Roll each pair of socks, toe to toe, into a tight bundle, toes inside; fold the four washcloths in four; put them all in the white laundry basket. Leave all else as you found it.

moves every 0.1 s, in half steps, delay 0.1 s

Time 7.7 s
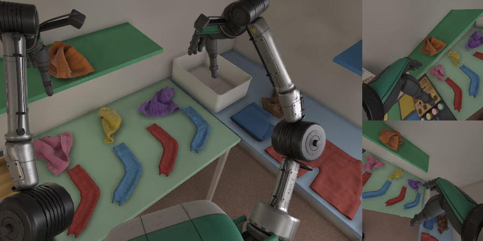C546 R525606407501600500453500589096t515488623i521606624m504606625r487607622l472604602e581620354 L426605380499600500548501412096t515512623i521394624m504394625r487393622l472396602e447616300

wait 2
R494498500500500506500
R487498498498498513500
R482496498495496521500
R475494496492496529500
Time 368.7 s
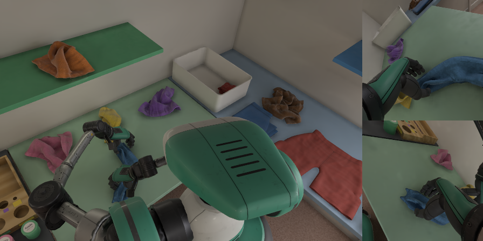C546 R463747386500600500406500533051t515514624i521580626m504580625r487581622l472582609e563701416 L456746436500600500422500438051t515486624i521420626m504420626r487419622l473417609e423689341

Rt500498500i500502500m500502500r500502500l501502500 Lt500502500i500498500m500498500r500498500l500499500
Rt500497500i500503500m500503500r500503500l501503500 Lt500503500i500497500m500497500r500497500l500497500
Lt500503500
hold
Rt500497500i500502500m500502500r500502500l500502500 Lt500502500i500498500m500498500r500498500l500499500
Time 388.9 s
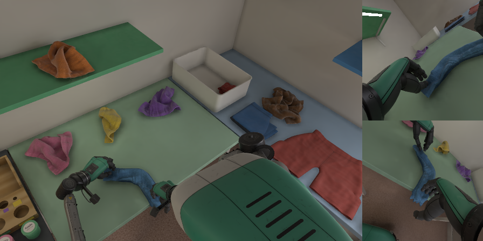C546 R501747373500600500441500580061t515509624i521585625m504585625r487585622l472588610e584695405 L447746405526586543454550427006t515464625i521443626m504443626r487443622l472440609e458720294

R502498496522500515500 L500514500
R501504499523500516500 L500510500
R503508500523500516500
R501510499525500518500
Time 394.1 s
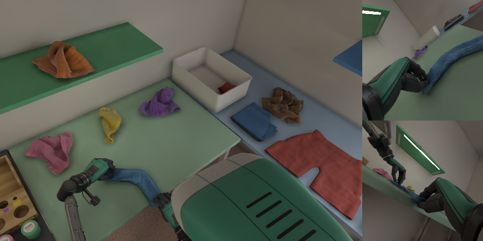C546 R498750376447544572474410535002t515536626i522552626m504553626r487550622l472552609e591722385 L447749405526586543454550427005t515463625i521443626m504443626r487443622l472440609e458720294

Rt500508498m500498499 Lt500505500
Rt501514496i499492497m501496498
Rt502519494i498489496m501495497
Rt502521492i498487495m501494496
Ri498487495m500494497
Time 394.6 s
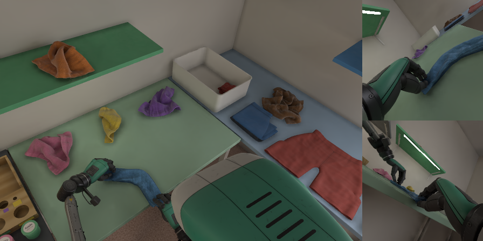C546 R498750376447544572474410535000t515537626i522552626m504552626r487548622l472549609e591722385 L447749405526586543454550427005t515464624i521443626m504443626r487443622l472440609e458720294

Rt502520493
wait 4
Lt500504502
hold
hold
L500504500
R501500501497500497500
R500496503488498492500
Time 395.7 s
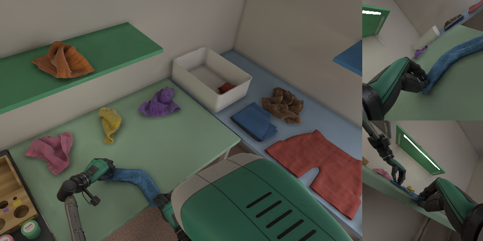C546 R498750376447544572473410536000t515537626i522552626m504552626r487548622l472549609e591722385 L447749405526586543454550427005t515463625i521443626m504443626r487443622l472440609e458720294

R498490504479498487500
R497488503477498484500
R497488503475498482500
R496488504475498482500
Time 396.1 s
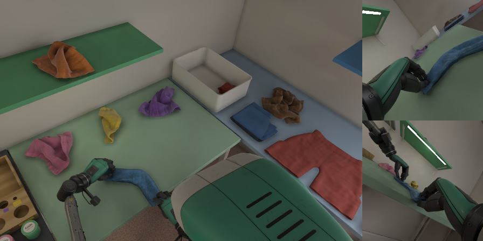C546 R498749377452560564464420548000t515537626i522552626m504552626r487547622l472549609e593720386 L447749405526586543454550427005t515463625i521443626m504443626r487443622l472440609e458720294

R497488506477498484500
R497490506477500484500e501484516 Lt500505501
R496490507475500482500
R494490508475500482500 Lt500506500
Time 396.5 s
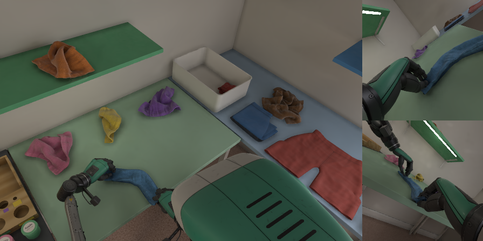C546 R497748377460576552454435560000t515537626i522552626m504552626r487547622l472549609e595717389 L447749405526586543454550427005t515463625i521443626m504443626r487443622l472440609e458720294

R496490507477500481500
R496490507477500481500
R494492508475500482500
R494492508475500482500 Lt499506501
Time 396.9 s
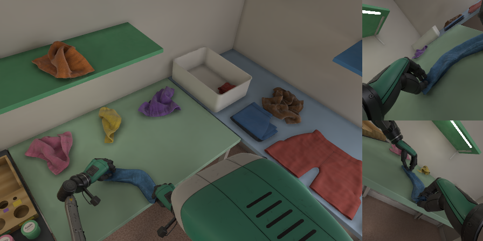C546 R496746378472589537446454571000t515537626i522552626m504552626r487547622l472549609e594715392 L447749405526586543454550427006t515464624i521443626m504443626r487443622l472440609e458720294

R494492508475500482500e487486515 Lt500499500i500503499m500502499r500505500l500506500
R494492508474500481500 Lt501494498i500505498m500503498r500507500l500507500
R494492508474500481500 Lt501490497i500507497m500504498
R494494508475500482500 Lt501493498i500504499m500502499
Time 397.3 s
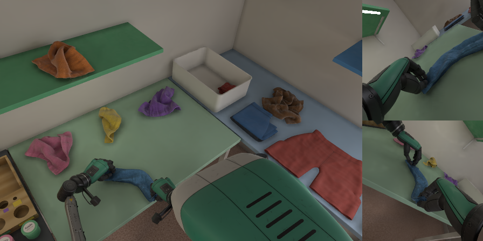C546 R496745380485597519442476577000t515537626i522552626m504552626r487547622l472549609e592712394 L447749405526587543454550427000t516460622i521447624m504445624r487448622l472446609e458720294

R494496508478498482500 Lt500495498
R494496508478498482500 Lt500497499
R495496510475500482500 Lt500498499l500501500
R494496511475500482500 Lt500500501i499502500m500500501
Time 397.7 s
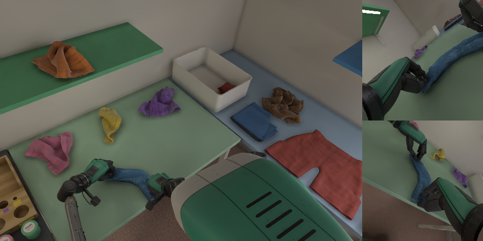C546 R495745381498600502439497579000t515537626i522552626m504552626r487547622l472549609e588711396 L447749405526587543454550427000t515457622i521447625m504447624r487450622l472447609e458720294

R493496510475500482500 Lt500501501i499501500
R493498510475500482500e474490508 Lt500502501r500501500
R493498510477500484500 Li500501500r500502500l500501500
R494496511478500482500 Lt500502501
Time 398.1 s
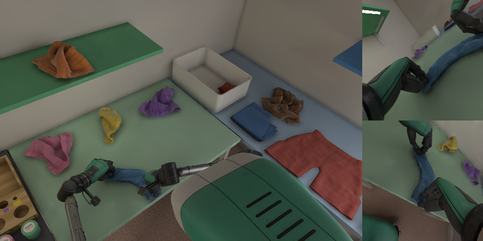C546 R494744382512598484441520578000t515537626i522552626m504552626r487547622l472549609e584709397 L447749405526586543454550427000t515459623i520447625m504447625r487450622l472448609e458720294

R494498511477500481500 Lt500502501i501500500
R491500511477500484500
R493502510477500484500 Ll500501500
R492502512478500482500
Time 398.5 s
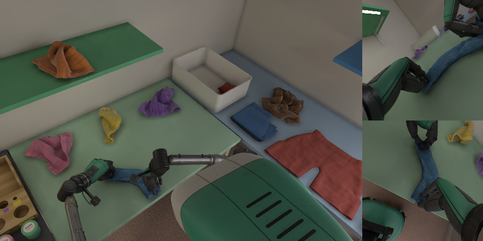C546 R493744384524591467445541573000t515537626i522552626m504551626r487547622l472549609e578708397 L447749405526586543454550427000t515460623i521447625m504447625r487451622l472449609e458720294

R491502511478500482500
R491502511477500484500
R493502510477500484500e470482506 Lt500502500
R493502510477500484500e471470513
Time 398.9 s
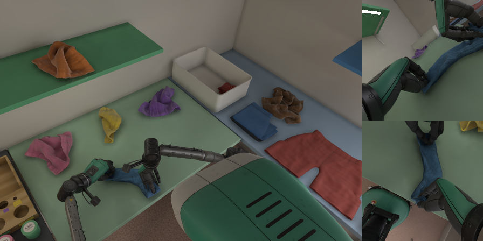C546 R491744386536580452451560564000t515537626i522552626m504551626r487547622l472549609e571708397 L447749405526586543454550427000t515460623i521447625m504447625r487451622l472450609e458720294

R493502510481500485500e473472512 Lt500502501
R497502506489500491500e483486505 Lt500502501
R500500503
hold
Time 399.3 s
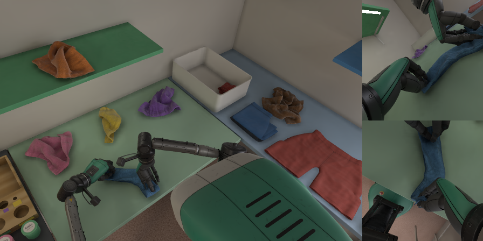C546 R491744387543570443457571556000t515537626i522552626m504551626r487547622l472549609e565703399 L447749405526586543454550427000t515460624i521447625m504447625r487451622l472450609e458720294

hold
R500500500511500509500
R500500500521500516500
R500500500525500518500
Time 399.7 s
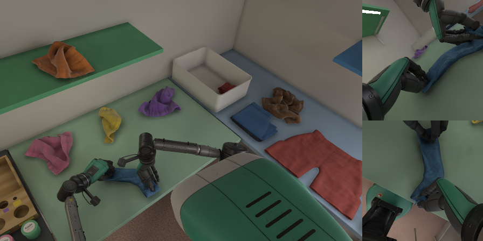C546 R490744387540575447454566560000t515537626i522552626m504551626r487547622l472549609e567703399 L447749405526586543454550427000t515460624i521447625m504447625r487451622l472450609e458720294

R500502500525500518500
R499502499525500518500
R500502500526500519500
R501502499526500519500t501515495i498492497m501497498r500502500l500502500
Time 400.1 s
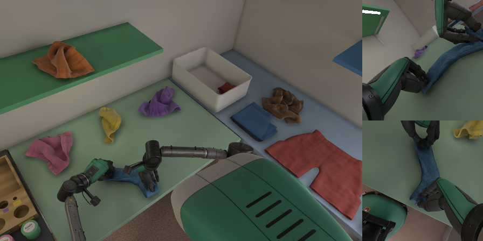C546 R490745388528588463446547570000t515537626i522552626m504551626r487547622l472549609e573704400 L447749405526586543454550427000t515460624i521447625m504447625r487451622l472450609e458720294

R501502499526500519500t501509497i499497498m501499498r500504500l499505500
R501504499528500521500t500499498i499508500m500506499r500507500l499511500
R501504499528500521500t501503499i499501499m500501499r500505500l500505500
R501504499528500521500t500497499i499505499m500506500r500508500l501507500
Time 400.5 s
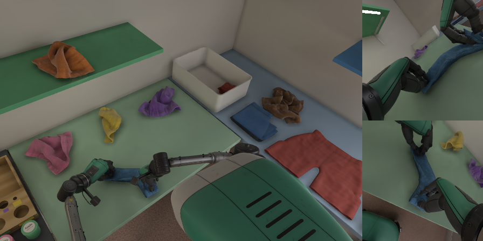C546 R489746389514597482441523577003t515538624i521556626m504555625r487552622l472556609e579705400 L447749405526586543454550427000t515460624i521447625m504447625r487451622l472450609e458720294

R501502499526500519500i499502499m500503500r500505500
R500502497522500518500t500491499i500508498m500508500r500508500l500507500e518500499
R499502501519502515500t500496500i500503500m500502500r500503500l500503500
R498502504519502515500t500493500i500506500m500506500r500507500l500507500
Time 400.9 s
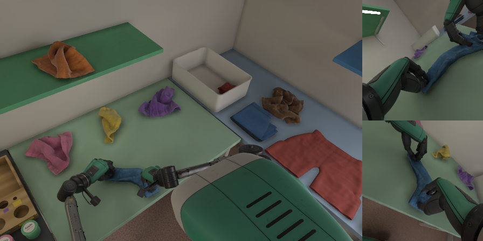C546 R489747389500600500439500579013t515533624i521561624m504561625r487560622l472562609e584705400 L447749405526586543454550427000t515460624i521447625m504447625r487451622l472450609e458720294

R499502501519500515500t500496501i500503501
R499502501518500513500t500494500i500506500m500507500r500508500l500508500
R499502501518500513500t500497500i500503500m500503500r500503500l500503500
R500500500521500513500t501494500i500505500m500505500r500505500l500505500
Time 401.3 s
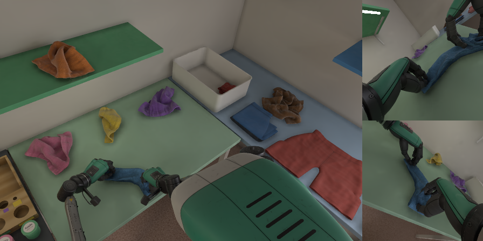C546 R488747390489599513441483579024t515527624i521567625m504567625r487568622l472570609e587707399 L447749405526586543454550427000t515460624i521447625m504447625r487451622l472450609e458720294

R500496500521500513500i500502500m500502500r500502500l500502500
R501496499519500515500t500493500i500504500m500505500r500504500l500504500
R501496499519500515500m500503500
R501498499519500515500t500493500i500504500m500504500r500504500l500504500
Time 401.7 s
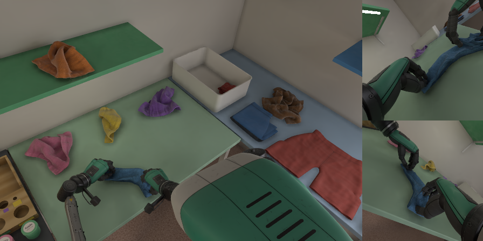C546 R488746390479594528443465575035t515521624i521571625m504571625r487571622l472573609e589708397 L447749405526586543454550427000t515460624i521447625m504447625r487451622l472450609e458720294

R501498499518500513500e506502497
R500498500511500509500
R500500500506500503500
Rt500499500
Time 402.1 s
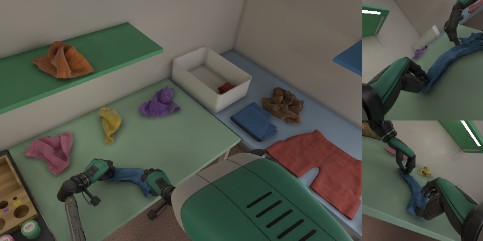C546 R488745391471588537446453570042t515516624i521574625m504574625r487575622l472576609e590709397 L447749405526586543454550427000t515460624i521447625m504447625r487451622l472450609e458720294

Rt500500501
hold
Rt500501500
Rt500501500
R501496501503500503500i500501500m500501500r500501500l500501500
R501488499505500506500
R503484497510502507500t500499500
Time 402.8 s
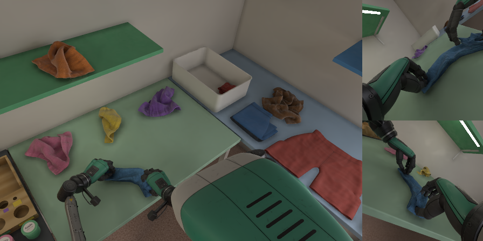C546 R488745390471588538447452570041t515518625i521574625m504574625r487575622l472577609e590709397 L447749405526586543454550427000t515460624i521447625m504447625r487451622l472450609e458720294

R503482497511502509500
R503484494512500510500t499500500
R509492489517500512500t500501500
R510496485518500513500
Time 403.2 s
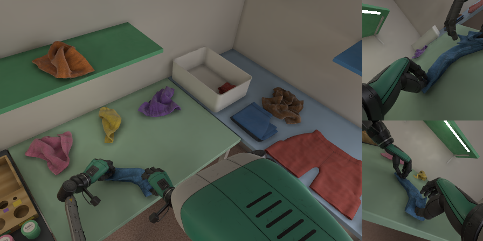C546 R488741390466583545450444566042t515517625i521575625m504575625r487576622l472577609e591710396 L447749405526586543454550427000t515460624i521447625m504447625r487451622l472450609e458720294

R510498485518500513500
R509500489518500513500
R506506492517500512500e497508494 L500502500
R503508494515500510500e494506497
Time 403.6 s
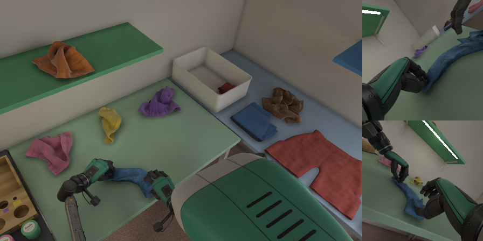C546 R490740387458572555457431558041t515518625i521575625m504575625r487576622l472577609e592712394 L447749405526586543454550427000t515460624i521447625m504447625r487451622l472450609e458720294

R503508494514500509500
R504510496512502510500
R504510496512502510500
R503508497511500509500
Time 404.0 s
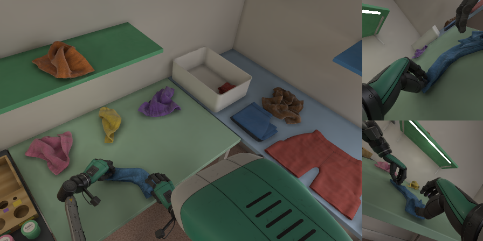C546 R491742386453562562463422550041t515518625i521575625m504575625r487576622l472577609e592714393 L447749405526586543454550427000t515460623i521447625m504447625r487451622l472450609e458720294

hold
hold
hold
R500502497499500499500t500502500r500496500l500496500
R500504497t500507499i500498500m500498500r500494500l500495500
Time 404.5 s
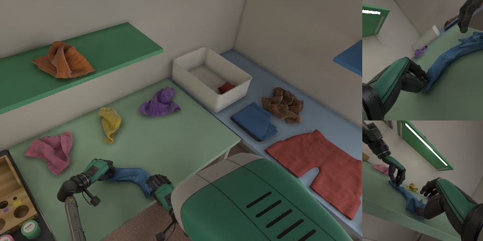C546 R491743386450557565466418546041t515518625i521575625m504575625r487576622l472577609e591715392 L447749405526586543454550427000t515460623i521447625m504447625r487451622l472450609e458720294

R500504497499500499500t500504500i500496500m500495500r500496500l500497500
R501504499497500497500t500505500r500496500l500496500
R502504496i500496500m500495500
R502506496499500499500t500504500i500496500m500495500r500496500l500495500
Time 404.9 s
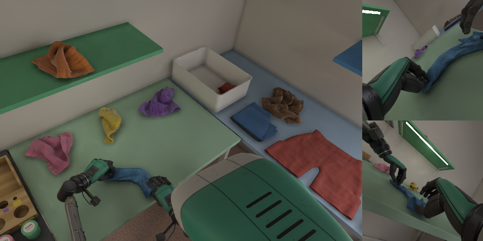C546 R491744386451559564465419547033t515523624i521571625m504571625r487570622l472573610e591715391 L447749405526586543454550427000t515460623i521447625m504447625r487451622l472450609e458720294

R502506496499500499500t500503500i500496500m500495500
R501504499497498497500t500504500i500496500m500495500r500495500l500495500
R501504499496498496500t500504500i500496500m500496500
R501504499493500496500t500504500i500496500m500495500r500494500l501495500
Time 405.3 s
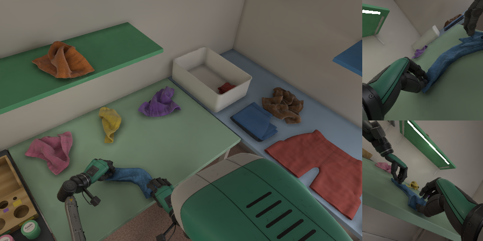C546 R492745385452560563463420548023t515528624i521567625m504565625r487566622l472567610e592716391 L447749405526586543454550427000t515460623i521447625m504447625r487451622l472450609e458720294

R500504497492500494500t500504500i500496500m500496500
R501504499490500493500t500504500i500496500m500495500r500495500l500495500
R501504499490500493500t500504500i500496500m500496500
R501504499490500493500t500504500i500496500
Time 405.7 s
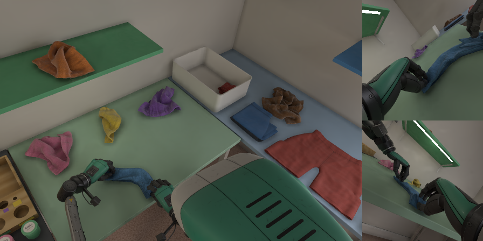C546 R492746384454566560460425552013t515533624i521562625m504560625r487560622l473562610e592715391 L447749405526586543454550427000t515460623i521447625m504447625r487451622l472450609e458720294

R499502501483500488500t500501500i501500500m500499500r500497500l500497500
R498500504477500481500t500506498i500497499m500498499r500495500l500495500e498486513
R496496504472500479500t501511496i500495498m500496498
R496496504472500479500t501513495i499493498m500495498
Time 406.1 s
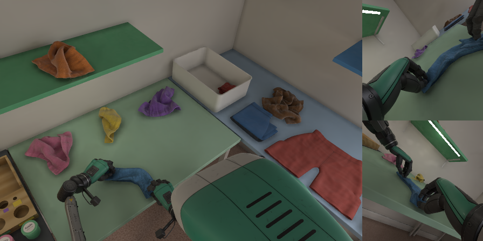C546 R492747384461577551453436561006t516537624i521559625m504557625r487556622l472558610e593714393 L447749405526586543454550427000t515460623i521447625m504447625r487451622l472450609e458720294

R496498504472500479500m500497499
R497498506474500481500t500507498
R497498506472500479500t500505499e490484512
R497500506472500479500t500504499i500496499r500499500
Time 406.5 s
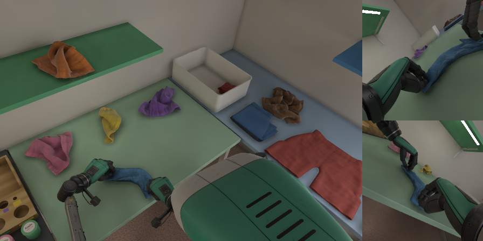C546 R492747385474590534445457572000t516544622i520557624m504554624r487553622l472555610e592711395 L447749405526586543454550427000t515460623i521447625m504447625r487451622l472450609e458720294

R494500505472500479500t500503499i500497499m500499500l500499500
R496500504472500479500t500501500i500498500
R494500505472500479500t500499501i500499500r500499500
R494500505472500479500t500498501e481488512
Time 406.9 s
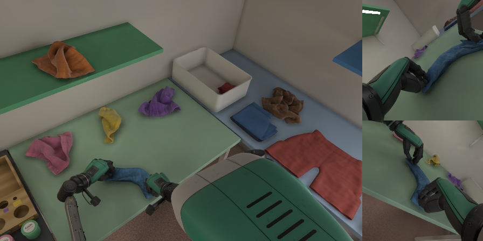C546 R492748385489598515440482578000t516543622i521556625m504554624r487552622l472554610e589709397 L447749405526586543454550427000t515460623i521447625m504447625r487451622l472450609e458720294

R496500504474500481500t499497501i501500500m500501501r500501500l500501500
R497498503474500481500t499495501i500502500m500503501r500505500l500505500
R499498501474500481500t499494501m500505501r500507500l501506500
R497498503475500482500t499494501i500503501r500506500l500506500
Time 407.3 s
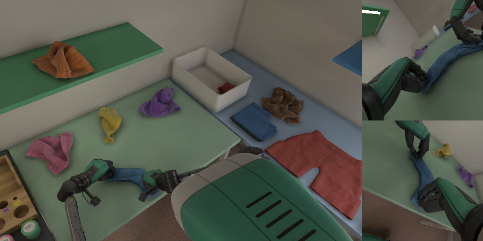C546 R491748386504600495440506579000t516540624i521556625m504555625r487553622l472555610e584707399 L447749405526586543454550427000t515460623i521447625m504447625r487451622l472450609e458720294

R497498503475500482500m500504501r500504500l500504500
R499498501477498484500t500497500i500503500m500505500r500503500l500503500 L501500499
R502498496485498490500t500497500i500504500m500506500r500504500l500503500 L504500496
R506498489493500496500t500498500r500502500l500502500 L506500492
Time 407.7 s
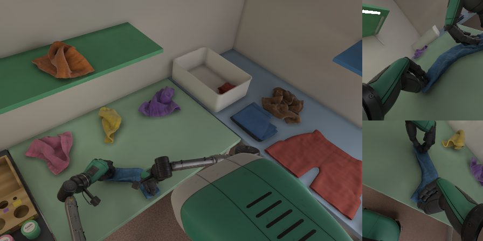C546 R491747385517596477442528576010t515534624i521559625m504560625r487560622l472562610e580706399 L447749404526586543454550427000t515460623i521447625m504447625r487451622l472450609e458720294

R509498486t500496500i500506500m501506500r500504500l500504500 L507500490
R512498486499500499500i500505500m500503500 L506500492
R510498488t500495500i500507500m500503500r500505500l500505500 L506500492
R510498488497500497500 L506500492
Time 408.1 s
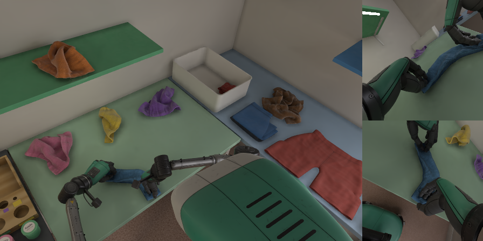C546 R493747383520595474442532575020t515531624i521565625m504566625r487564622l472566610e580707399 L448749403526587543454550427000t515460623i521447625m504447625r487451622l472450609e458721292

R510498488t500495500i500507500m500503500r500505500l500505500 L507502490
R509498486l500503500 L507500490
R509500486t501495500i500507500m500504500r500505500l500505500 L507500490
R510500485501500501500i500504500l500503500e508496503 L506500492
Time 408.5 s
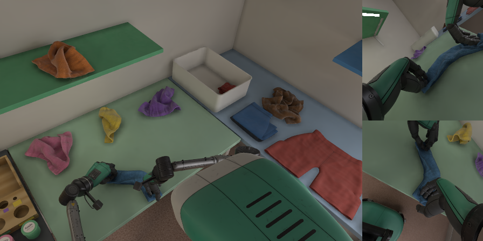C546 R495746380521594473443534575030t514526624i521572625m504569625r487569622l472571610e580707399 L450749401526587543454550427000t515460623i521447625m504447625r487451622l472450609e458723289

R510500485503500503500t500495500i500506500m500505500r500505500l500505500 L506500492
R510500488504500502500i500504500m500503500 L506500492
R512500486504500502500t500495500i500506500m500505500r500505500l500505500 L506500492
R510500485503500503500i500504500r500503500 L506502492
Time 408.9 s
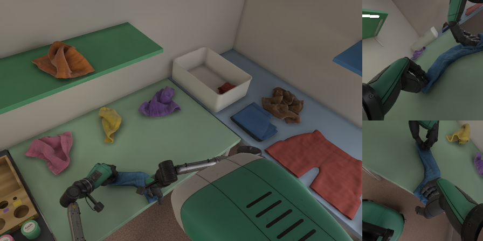C546 R497746377519595475442531575040t515521624i521578625m504574625r487574622l472576610e582707399 L451749399526587543454550427000t515460624i521447625m504447625r487451622l472450609e459724287

R510500485503500503500t500495500i500505500m500506500r500504500l500505500 L507500490
R510500485506500503500l500503500 L507500490
R510500485510500507500t500496500i500504500m500505500r501504500l500504500 L506500492
R512500483515500510500t500496500 L506502492
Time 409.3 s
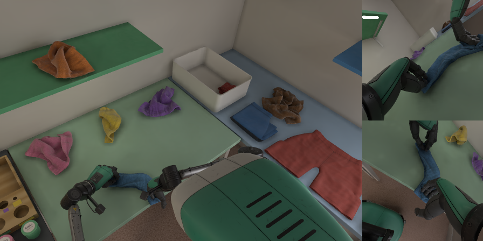C546 R499746374517596478442527576050t515516624i521583625m504580625r487579622l472581610e584707398 L453749397526587543454550427000t515460624i521447625m504447625r487451622l472450609e459725285

R512502483518500513500i500503500r500503500l501503499 L506500489
R510502485519500515500i500501500 L506500489
R507504490523500516500
R506506495526500519500i500498500
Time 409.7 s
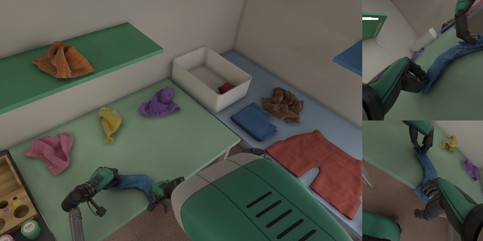C546 R501746371507599491439512579057t515512624i521586625m504583625r487582622l473585609e587708398 L454749395526587543454550427000t515460623i521447625m504447625r487451622l472450609e459726282

R503508497528500521500i500497500
R503510497528500521500
R502510496529500522500e507508493
R501510499529502522500e504508493
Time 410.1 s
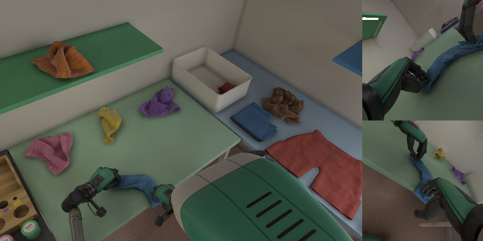C546 R502748371492599511440487579056t515512624i521583625m504583625r487582622l473585609e591710396 L454749395526587543454550427000t515460623i521447625m504447625r487451622l472450609e459726282

R501510499529502522500
R501510499526500519500
R501504499517500512500
R501502499507500504500
